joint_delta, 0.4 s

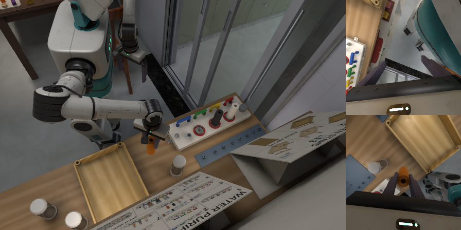R joints 2 131 -12 119 -56 64 -49, 333 -419 226, 0 0 -100, -90 43 0, 37. L joints 145 -2 -112 118 -41 53 -31, 242 -39 228, 0 0 -100, -84 54 -1, 128. Torso joints 381. Base. Camera 318 -854 1164, 10 52 -85, 99 -5 9

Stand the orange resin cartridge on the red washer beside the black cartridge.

R506500497503500499500492 L501500501501500500501500 B523503625
